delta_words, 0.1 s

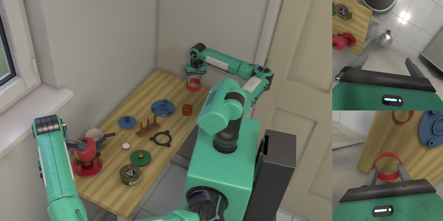R 214 1296 1682, 0 100 1, -98 0 -19, 58. L -303 992 780, 0 100 0, -26 0 -97, 110. Base. Camera 2193, 3 67 74, 100 -4 0

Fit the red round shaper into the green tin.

R left 13 up 12 near 46 ccw 3 open 2 L right 0 tipaway 0 B500500500
